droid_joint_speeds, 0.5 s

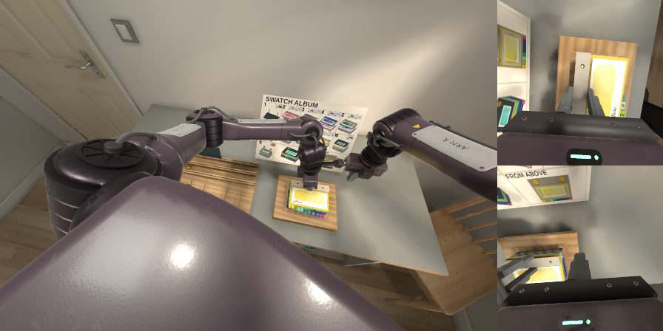R joints 92 1 -126 54 -61 21 121, 595 -58 153, 1 0 -100, 45 -89 0, 0. L joints 53 27 -70 81 -69 -27 66, 507 48 102, 12 -23 -97, -89 -45 0, 26. Torso joints 856. Base. Head 39 58. Camera 111 44 752, 41 33 -85, 62 -78 0

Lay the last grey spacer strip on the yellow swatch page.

[0.00, 0.00, 0.00, 0.00, 0.00, 0.00, 0.00, 1.00, 0.00, 0.01, 0.00, 0.00, 0.00, 0.00, 0.00, 1.00, 0.000, 0.000, 0.000, 0.000, 0.00, 0.00]
